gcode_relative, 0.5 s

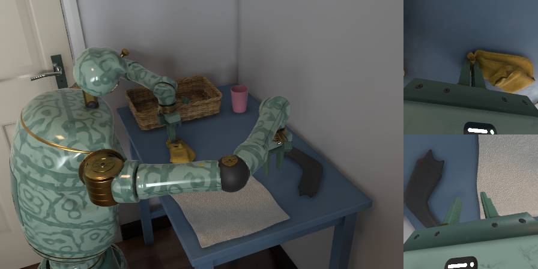R 642 -188 882, 0 -1 -100, -99 -17 0, 42. L 442 227 816, 2 -7 -100, 11 -99 7, 5. Base. Camera 47 -1171 1707, 30 80 -52, 93 -37 -5

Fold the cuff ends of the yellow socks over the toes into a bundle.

T2 G91 G1 X-1.3 Y-23.4 Z46.9 A-3.4 B0.0 C-5.5 S3.8
